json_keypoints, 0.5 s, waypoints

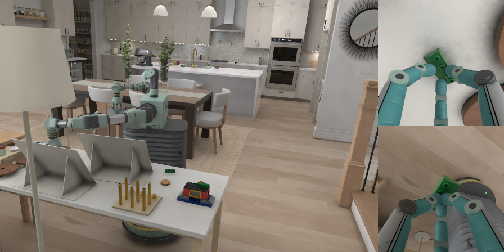R 425 -407 149, 0 0 -100, -97 24 0, 0, tips 0 -7 147, 6 4 147, -6 4 147. L 594 403 36, 0 0 -100, 100 5 0, 18, tips 0 17 146, 15 -9 146, -15 -8 147. Base. Camera -328 2083 833, 4 -96 -29, -100 -6 5
{"right": {"points": [424.5, -407.1, 268.8, 434.3, -409.6, 148.9, 414.9, -404.8, 148.8], "thumb": [0.0, -7.1, 147.1], "index": [6.1, 4.4, 147.0], "middle": [-5.5, 4.0, 147.1]}, "left": {"points": [593.4, 403.1, 156.4, 612.5, 403.5, 36.5, 574.5, 401.5, 36.4], "thumb": [0.0, 16.6, 146.5], "index": [15.0, -8.7, 146.4], "middle": [-14.9, -8.5, 146.9]}, "base": [0.0, 0.0, 0.000]}

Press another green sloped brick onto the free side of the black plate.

{"right": {"points": [424.5, -407.2, 268.8, 434.3, -409.7, 148.8, 414.9, -404.9, 148.8], "thumb": [0.0, 3.1, 142.0], "index": [-6.3, -3.9, 139.1], "middle": [6.6, -4.1, 139.3]}, "left": {"points": [593.2, 403.2, 156.1, 603.3, 403.2, 36.1, 583.3, 402.1, 36.1], "thumb": [0.0, 6.5, 146.5], "index": [7.5, -4.3, 146.5], "middle": [-5.3, -2.9, 146.5]}, "base": [0.1, -0.1, 0.000]}
